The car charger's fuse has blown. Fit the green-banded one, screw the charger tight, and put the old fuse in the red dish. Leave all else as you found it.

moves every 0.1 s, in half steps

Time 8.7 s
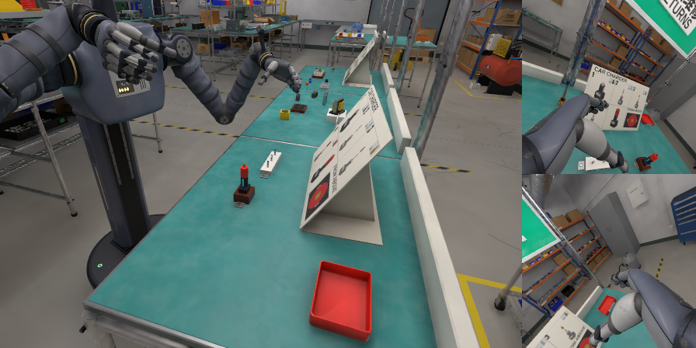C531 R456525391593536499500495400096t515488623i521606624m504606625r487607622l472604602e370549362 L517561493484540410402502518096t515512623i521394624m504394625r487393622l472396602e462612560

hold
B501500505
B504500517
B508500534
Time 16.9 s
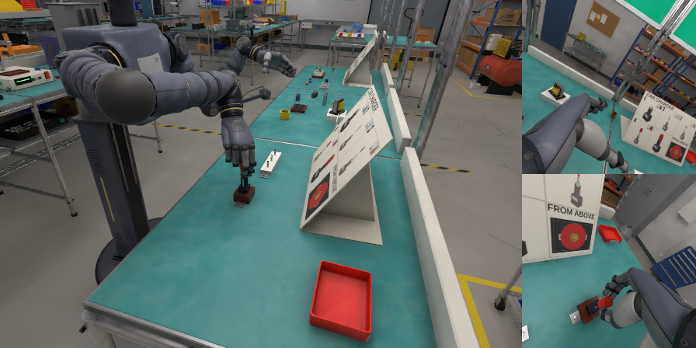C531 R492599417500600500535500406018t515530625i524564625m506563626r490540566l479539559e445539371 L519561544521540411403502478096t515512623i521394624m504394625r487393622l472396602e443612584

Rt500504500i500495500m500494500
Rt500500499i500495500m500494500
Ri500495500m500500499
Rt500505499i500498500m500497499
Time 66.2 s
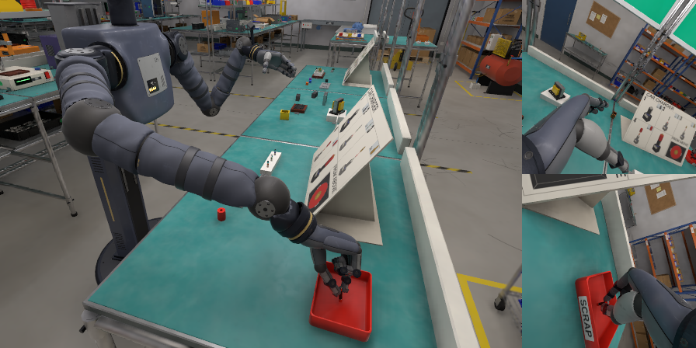C531 R541614338523587457594491533000t515537624i516554625m506545566r490542558l478541553e433550363 L519561544521540411403502478096t515512623i521394624m504394625r487393622l472396602e443612584

R497506512t500502500i500499500
Rt500499500i500501500
Rt500497500i499502500
Rt500496500i499503500
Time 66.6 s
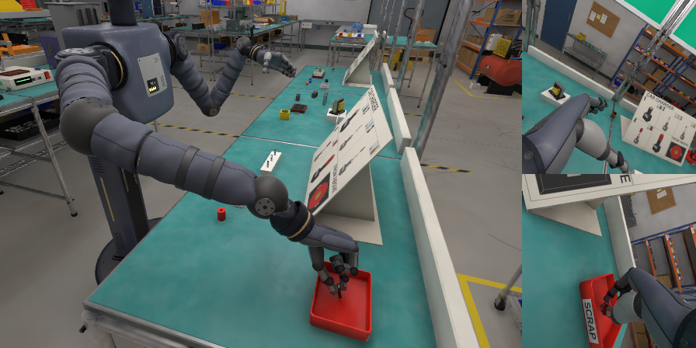C531 R540615340523587457594492533000t514536624i516556626m506545566r490542558l478541553e433549363 L519561544521540411403502478096t515512623i521394624m504394625r487393622l472396602e443612584

Rt500496500i499504500
Ri499505500m500500502r500499503l500499502
Rr500499505l500499504
Rt501499500m500498505r500500504
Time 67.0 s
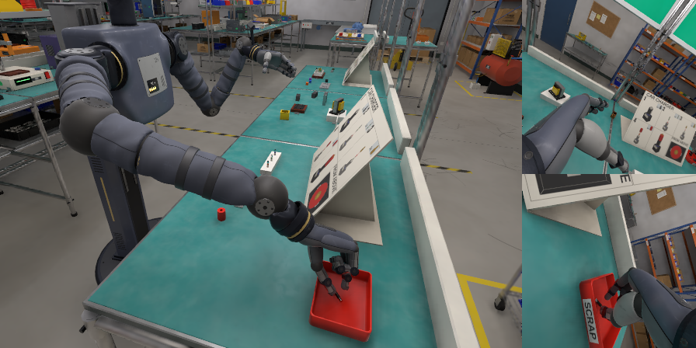C531 R540615340523587457594492533005t514532624i515560626m506545567r490541561l478540555e433549363 L519561544521540411403502478096t515512623i521394624m504394625r487393622l472396602e443612584

Rm500498504r500501503l501499504
R500496500m500499505r500500502
R499474502m500500502r500500502
R496448505m500500502
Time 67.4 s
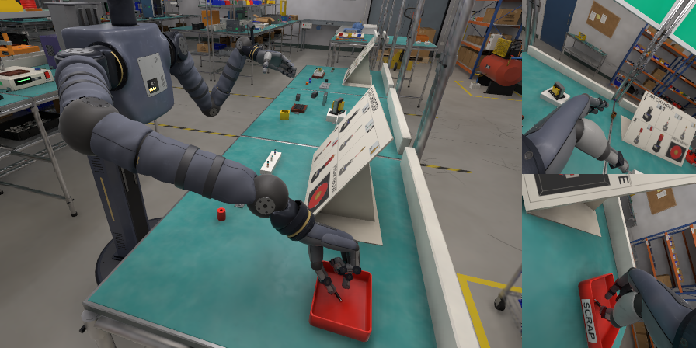C531 R540614340523587457594492533005t515532624i515561626m507543572r490541564l479539559e432548363 L519561544521540411403502478096t515512623i521394624m504394625r487393622l472396602e443612584

R483428523502496501500m500501502r500499501
R469424547503490503500r500499501
R456442570503486503500e450462478
R448468584505484504500
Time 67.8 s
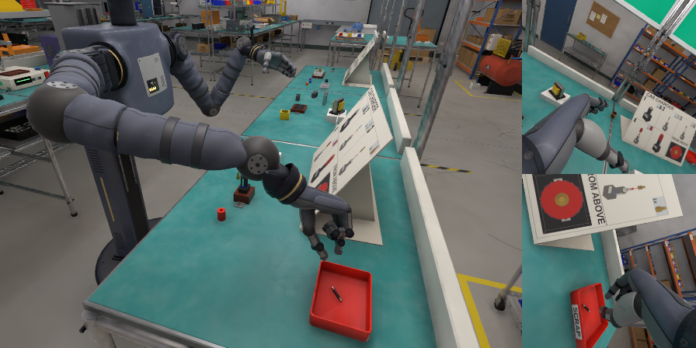C531 R535598349524588459592492538006t515532624i515561626m507544575r490540566l479539559e424541358 L519561544521539411403502478096t515512623i521394624m504394625r487393622l472396602e443612584

R443484591505484504500
R442490593505482504500
R442490593505482504500
R443490595507482505500
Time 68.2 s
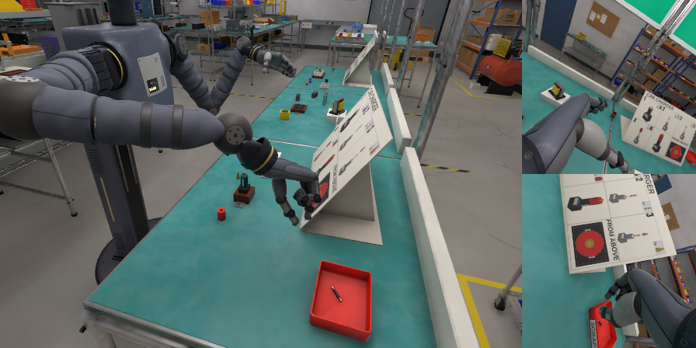C531 R523595368527590465587493549006t515532624i515561626m507544575r490540566l479539559e413539355 L519561544521539411402502478096t515512623i521394624m504394625r487393622l472396602e443612584

R451492599507482505500
R456494601505482504500
R464496602505482504500e502494501
R472498605505482504500e515488505
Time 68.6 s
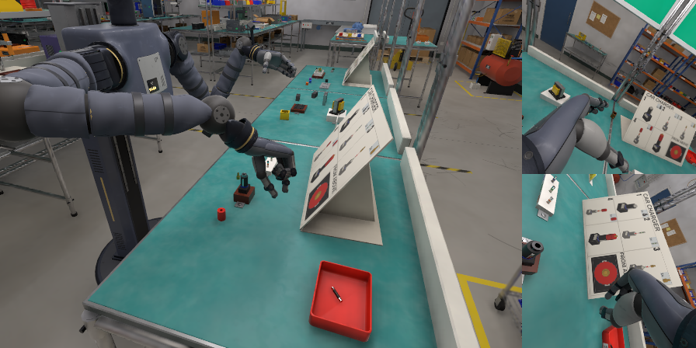C531 R514594387529591471581494559006t515532624i515561626m507544575r490540566l479539559e410539354 L519561544521540411403502478096t515512623i521394624m504394625r487393622l472396602e443612584

R480498607505482504500
R488500608505482504500
R496502609506484502500
R501506609506484502500
